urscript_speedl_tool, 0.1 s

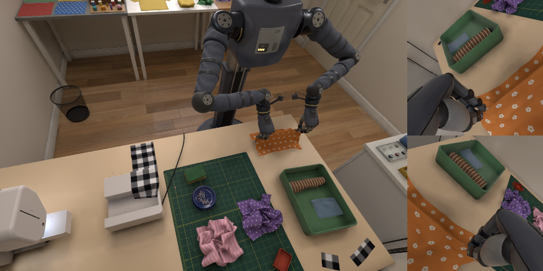R 381 832 620, 1 100 6, 36 5 -93, 0, tips 13 39 125, 18 49 125, 4 49 125, -12 47 121, -28 49 109. L 592 832 670, -3 100 5, -12 -5 99, 0, tips 14 -41 124, 25 -49 125, 4 -51 126, -13 -48 122, -28 -49 109. Base. Camera 1677, 6 81 58, 100 -8 0

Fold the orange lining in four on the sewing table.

speedl(in_tool([0.012, -0.033, -0.074, 0.07, 0.04, -0.03]), a=5) # right
rq_move(255) # right
set_thumb([0.000, 0.000, 0.000]) # right
set_index([0.000, 0.000, 0.000]) # right
set_middle([0.000, 0.000, 0.000]) # right
set_ring([0.000, 0.000, 0.000]) # right
set_little([0.000, 0.000, 0.000]) # right
speedl(in_tool([0.011, 0.044, -0.080, -0.04, 0.01, 0.01]), a=5) # left
rq_move(255) # left
set_thumb([0.000, 0.000, 0.000]) # left
set_index([0.000, 0.000, 0.000]) # left
set_middle([0.000, 0.000, 0.000]) # left
set_ring([0.000, 0.000, 0.000]) # left
set_little([0.000, 0.000, 0.000]) # left
set_base([0.000, 0.000, 0.00])
